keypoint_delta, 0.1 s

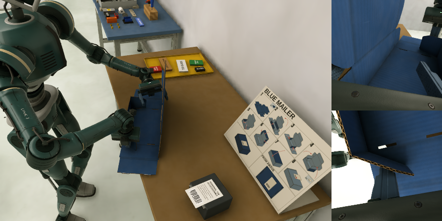R -125 873 772, 0 97 26, 100 1 -5, 0. L -16 829 1028, 29 9 -95, -95 12 -28, 110. Base. Camera 1763, 3 66 75, 100 -4 0

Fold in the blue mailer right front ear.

R524502522503497514503496514 L497517500500504498506488502 B500500500
